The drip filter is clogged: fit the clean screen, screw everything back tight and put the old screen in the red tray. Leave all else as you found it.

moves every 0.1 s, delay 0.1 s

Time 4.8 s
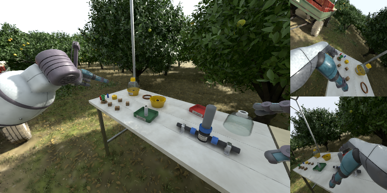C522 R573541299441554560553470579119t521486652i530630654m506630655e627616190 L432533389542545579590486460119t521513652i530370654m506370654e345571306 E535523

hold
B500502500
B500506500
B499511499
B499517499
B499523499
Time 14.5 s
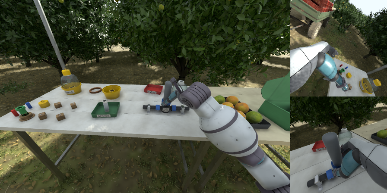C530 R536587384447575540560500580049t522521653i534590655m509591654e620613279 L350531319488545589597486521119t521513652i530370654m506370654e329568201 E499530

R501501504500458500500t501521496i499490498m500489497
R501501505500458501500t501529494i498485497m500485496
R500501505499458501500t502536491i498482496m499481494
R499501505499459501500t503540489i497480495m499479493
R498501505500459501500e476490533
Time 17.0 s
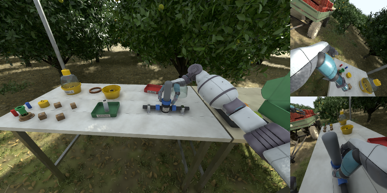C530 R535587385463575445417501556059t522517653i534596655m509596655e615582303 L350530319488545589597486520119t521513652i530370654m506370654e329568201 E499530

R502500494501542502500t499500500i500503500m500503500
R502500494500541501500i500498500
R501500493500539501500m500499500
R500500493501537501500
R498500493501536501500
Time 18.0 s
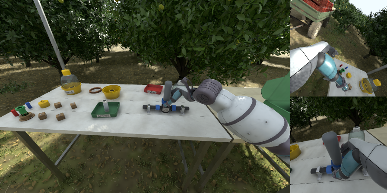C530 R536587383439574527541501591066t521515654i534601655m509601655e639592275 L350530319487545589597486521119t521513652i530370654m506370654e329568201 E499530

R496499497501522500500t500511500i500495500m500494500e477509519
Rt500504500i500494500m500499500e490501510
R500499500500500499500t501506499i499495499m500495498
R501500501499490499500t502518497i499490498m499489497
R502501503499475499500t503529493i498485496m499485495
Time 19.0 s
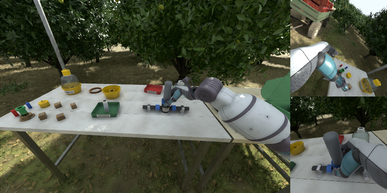C530 R535587384435575511517500598049t522523653i535592654m509593654e642588274 L350530319488545589597486521119t521513652i530370654m506370654e329568201 E499530

R500500505500463501500
R499500506499463501500
R498500506499461501500
R498500505500460500500
R497500505500459500500
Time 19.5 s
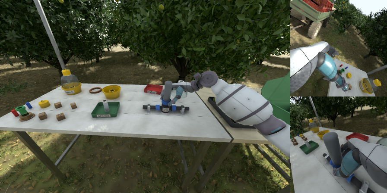C530 R536587385441575468453500588049t522523653i535592654m509592654e633586286 L350531319487545589597486521119t521513652i530370654m506370654e329568201 E499530

R496500505500458499500
R496500504499458499500
R495499503499459499500
R497499502499471499500
hold
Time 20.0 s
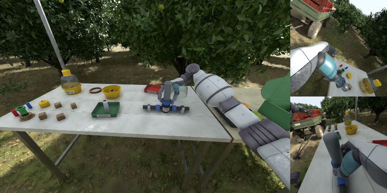C530 R535587385476574438406499535049t523523653i535592655m509592654e605578311 L350531319487545588597486521119t521513652i530370654m506370654e329568201 E499530

R501499500500497499500
hold
R501500501500499499500t500526495i498487498m500488497
R501500501500498499500t500511498i499495499m500495499
R501500501500497499500t500499500i500500499m499500500
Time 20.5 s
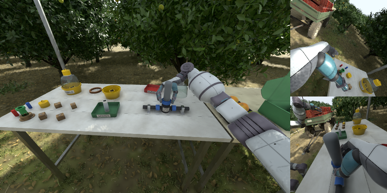C530 R535587385484575435403499524049t522522653i535591655m509592654e600576314 L350531319487545589597486521119t521513652i530370654m506370654e329568201 E499530

Ri500501500m500501500
R501500500499502500500t500499500
R503500499499516500500t500499500
R505501498500531500500t500498500i500501500m500501500e550521467
R507500496500539500500t500495500i500506500m500505500
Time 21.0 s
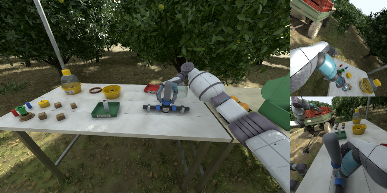C530 R535587385480574436404500529054t522519653i535593655m509594655e603577313 L350531319488545588597486521119t521513652i530370654m506370654e330568201 E499530

R506500495500541501500t500494500i499509500m500509500
R504500495500542502500t500496500i499508500m500508500
R502500494501542502500i499503500m500503500
R502500493501541501500m500499500
R502500493500539501500i500498500e540495459
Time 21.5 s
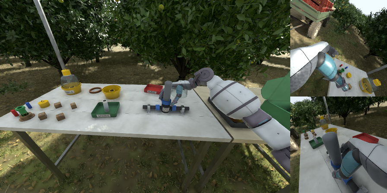C530 R536587385444575464447501585069t522514653i534603655m509603655e631586289 L350530319488545589597486520119t521513652i530370654m506370654e329568201 E499530

R501500494500538501500i500499500
R499500494501536501500
R498500494501535501500
R498500494500536501500
R497500495500537500500t500502500i500498500m500498500
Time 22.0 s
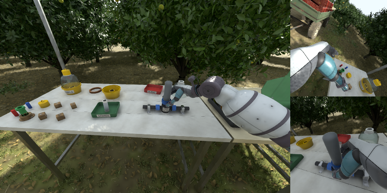C530 R536587384434575507511500599067t522514653i534601655m509601655e644584274 L350530319488545589597486521119t521513652i530370654m506370654e329568201 E499530

R496500495501539500500t500505500i500495500m500495500
R496499496501538500500t500508500i500492500m500491500
R497499497501527500500t499510500i500490500m500490500
R498499499500514499500t499509500i500494500m500495500
R499500500500503499500t500499500i500499500m500499500
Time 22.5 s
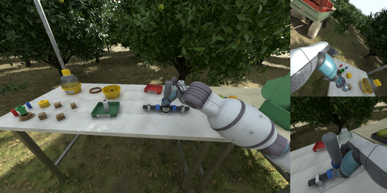C530 R536586383449574545566500575053t522521653i534594655m509594655e633593281 L350530319487545588597486521119t521513652i530370654m506370654e329568201 E499530

R500500500500495499500t501509498i499495499m500494498
R501501502499481499500t502521496i499489498m500489497e521487485
R502501504499468499500t502529493i498485497m499485495
R503501504499462500500
R503501504500461501500t502529494i498484497m499484496
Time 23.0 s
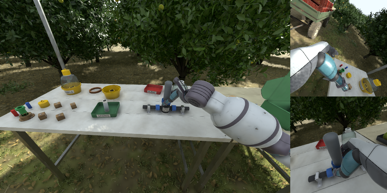C530 R535587383443575533549500587050t522523653i534592655m509593654e638590278 L350530319488545589597486521119t521513652i530370654m506370654e329568201 E499530

R502501505500463501500m500483496
R501501505500464501500
R500501505499465501500
R500501505499465501500
R499501505500464500500
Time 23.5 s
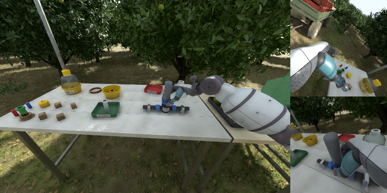C530 R536586384434575491486500599049t522523653i534592655m509593655e642583277 L350530319487545589597486521119t521513652i530370654m506370654e329568201 E499530

R498501505500461500500
R497501505499459500500
R496501505499458500500
R496500504500459499500
R495500504500459499500
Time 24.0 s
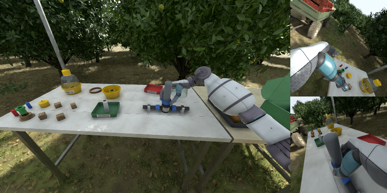C530 R535586385454574451426499567049t523523653i534592655m509593655e622583298 L350530319487545588597486521119t521513652i530370654m506370654e329568201 E499530

R495500503499462499500
R497500502499476499500e463478527
Rt500530493
hold
R502500500500500499500
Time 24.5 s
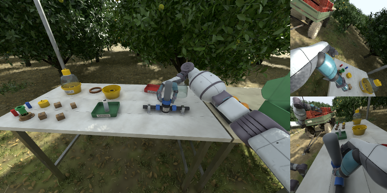C530 R535586385483574435403499524049t523522654i534591655m509592655e602573314 L350531319487545588597486521119t521513652i530370654m506370654e330568201 E499530

R501501500500499499500t500522496i499490498m499489497
R501501500500498499500t500506499i500497499m500497499
R501501501500497499500t501500500i500501500m501500500
R501501501500500499500t500499500m501500500
R501501500500506500500t500499500
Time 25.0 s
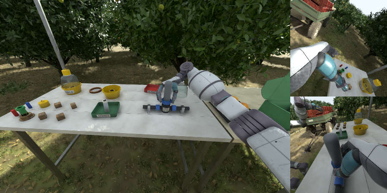C530 R535586385486574435402500521052t523522653i534593655m509594655e600573315 L350530319488545589597486521119t521513652i530370654m506370654e329568201 E499530

R504501499500520500500t499499500i499500500m499500500
R506501497500534500500t500497500i500503500m499503500
R507500496500541501500t499494500i500507500m499507500
R505499495500542502500i500509500m500508500e561519448
R503499494500542502500t499497500i500505500m500504500
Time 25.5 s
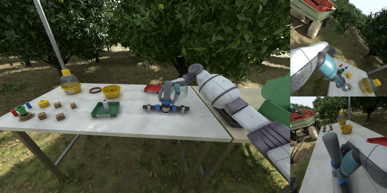C530 R535587385462575445418501558060t522517654i534597655m509597655e617581302 L350530319488545589597486520119t521513652i530370654m506370654e329568201 E499530

R502499494500542501500
R502500494501540501500i500499500
R501499494501538501500
R500500493501536501500e521505470
R499500494501535501500e510512479
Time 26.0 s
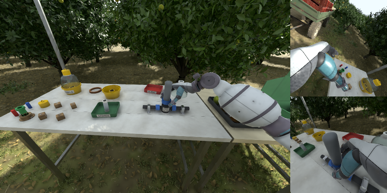C530 R536587384436575483476501597067t521514654i534601655m509601655e641582280 L350530319488545589597486520119t521513652i530370654m506370654e329568201 E499530

R498500494501535501500e503513488
R498499495501536501500
R497499495501538501500t500502500i500498500m500497500
R496499495500540501500t500506500i500494500m500493500
R495499495500537500500t500509500i500491500m500490500
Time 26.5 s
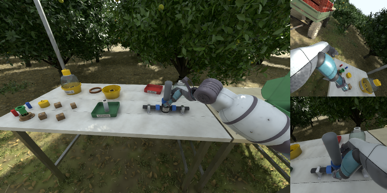C530 R536587383438574526539500592066t521515654i534601655m509601655e641589275 L350530319488545589597486521119t521513652i530370654m506370654e329568201 E499530

R496499497501524500500t500511500i500489500m500494500
R498499499501511499500t500504500i500494500m500499500e488502511
R500499500500501499500t500500499i500499500m500497499
R500499501500493499500t501512497i499494498m500492497
R501500502499478500500t502524495i499489497m500487496
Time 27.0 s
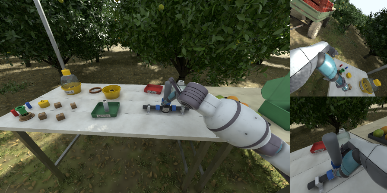C530 R535587383451574546568500573053t521521654i534593655m509594655e632594282 L350530319487545589597486521119t521513652i530370654m506370654e329568201 E499530

R502500503499465500500t503530494i499486497m499485496
R503500504500460500500e530477478
R503500504500461501500t502529494i498485498m499484496
R502500505500463501500i498485497
R501500505500465501500t501528493
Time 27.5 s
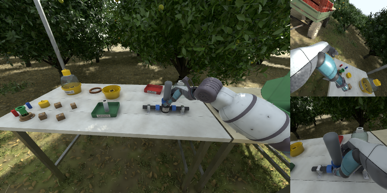C530 R535587384435575513520500598049t522524653i534592654m509594654e643586275 L350530319488545589597486521119t521513652i530370654m506370654e329568201 E499530

R500500505500465501500
R500500505500464501500
R499500505500463500500
R498500505499461500500
R497500505499459500500
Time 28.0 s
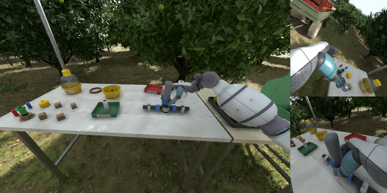C530 R536586384440575472458500591049t522523653i534592654m509593654e636584284 L350531319487545588597486521119t521513652i530370654m506370654e329568201 E499530

R496500505499458500500
R496499504500458499500
R495499504500458499500
R496499503500465499500
R498499501499481499500
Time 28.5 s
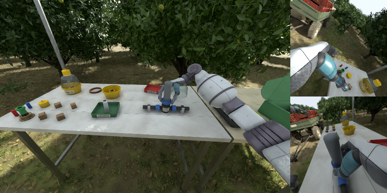C530 R535586385473574439408499540049t523523653i534592654m509593654e609578309 L350531319487545588597486521119t521513652i530370654m506370654e329568201 E499530

hold
R501499500500499499500
hold
R501499501500499499500t500516497i499492499m500492498
R501500501500497499500t500502500i500499500m500499500
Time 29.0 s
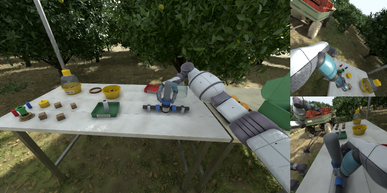C530 R535586385483574435403499524049t522523653i533591654m508592655e601575314 L350531319487545589597486521119t521513652i530370654m506370654e329568201 E499530

R501500501500497499500t500499500i500501500m500501500
R501500500500500499500
R502500499500510499500t500499500i500500499
R504500499499525500500i500501500m500500499e541516474
R506500497500536501500t500496500i500504500m500504500e558522460
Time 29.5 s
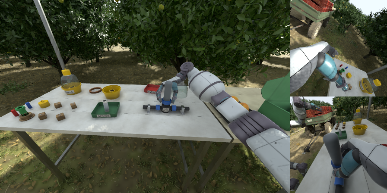C530 R535586385483575436404500526054t522520653i534593654m509595655e602575314 L350531319488545589597486521119t521513652i530370654m506370654e329568201 E499530

R507500495500541501500t500493499i500509500m500508500e562523451
R505500494500542501500t499494500m500506500e559519447
R503500494500542501500t499497500i500504500e554511448
R502501494500541501500e548504451
R502500494500539501500t500501500i500499500
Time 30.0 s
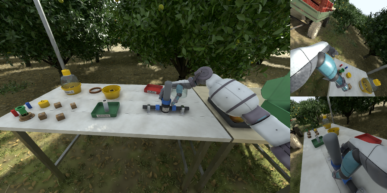C530 R536586385446575461442501582068t521514653i534602654m509601654e630583291 L350530319488545589597486520119t521513652i530370654m506370654e329568201 E499530

R501500494501537501500
R499500494501536501500e517509473
R498501493501536501500e506516482
R498501494500537501500
R498499495501539501500t500501500i500499500
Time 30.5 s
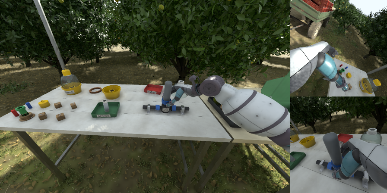C530 R536587384434575503505501600067t521515653i534601654m509601654e643586275 L350530319488545589597486521119t521513652i530370654m506370654e329568201 E499530

R497499495501540500500t500504500i500496500m500496500
R496499495500541500500t500508500i500492500m500492500
R496499497500532500500t500510500i500490500m500490500
R497500499501518500500t500501500i500499500m501500500
R499500500500505499500t500507499i499497500m500497499
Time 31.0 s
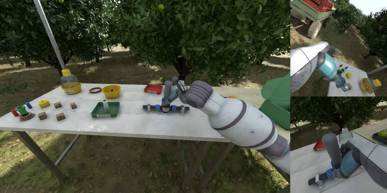C530 R536586383449574544565501576053t521521653i534595654m509595655e633595281 L350530319487545588597486521119t521513652i530370654m506370654e329568201 E499530

R500500500500498499500t502518497i499493499m500492498e503496500
R501501502499486499500t502528494i499487498m499487497e517489489
R502501503499471499500i499487498m500488497
R503501505499462500500t502528493i499485497m500485496
R503501505500460501500
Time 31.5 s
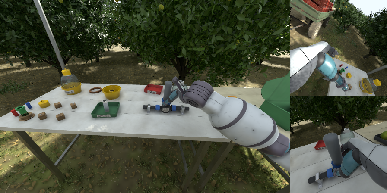C530 R535586383444575535553500585049t522524653i534593654m509594654e637592279 L350531319488545589597486521119t521513652i530370654m506370654e329568201 E499530

R502501505500461501500
R501501505500463501500
R501501506500464501500
R500501506500463501500
R499501506500462500500
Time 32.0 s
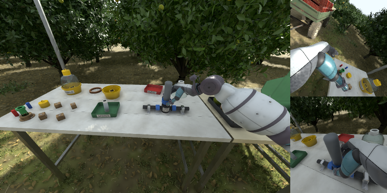C530 R536586384434575492488500599049t522524653i534593654m509594654e642585277 L350531319488545589597486521119t521513652i530370654m506370654e329568201 E499530

R498501506500460500500
R497501505499459500500
R496501505499458500500
R495500504499458500500
R495500504500458499500
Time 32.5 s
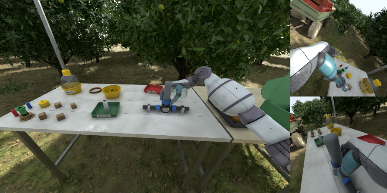C530 R536586385455574451426500568049t522524653i534593654m509594654e622584298 L350531319487545588597486521119t521513652i530370654m506370654e329568201 E499530

R495500503500462499500
R497500501500476499500
hold
hold
R501500500t500529494
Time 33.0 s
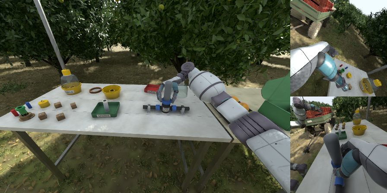C530 R535586385483574435403499524049t522524653i534592654m509593654e601575314 L350531319487545588597486521119t521513652i530370654m506370654e330568201 E499530

R500500500499499499500t500520497i499490499m500490498
R500500500499498499500t500506500i500497500m500497500
R500501500500497499500t501500500i500501500m500501500
R500501500500499500500t501500500
R501501499500506500500t500499499e512503494
